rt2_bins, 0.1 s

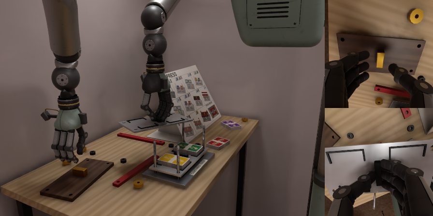R 419 -43 970, 0 0 -100, -45 -89 0, 6, tips 0 -13 144, 23 11 146, 0 11 147, -23 11 147. L 585 173 887, 0 0 -100, 16 -99 0, 35, tips 0 27 145, 23 -26 147, 0 -26 147, -23 -25 146. Base. Camera -42 741 1250, 47 -84 -27, -88 -48 -2

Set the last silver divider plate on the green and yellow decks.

0 110 127 128 128 127 147 255 128 128 128 128 128 128 128 128 128 128 128 128 128 128 128 128 128 128 184 128 128 128 128 128 128 128 128 128 128 128 128 128 128 128
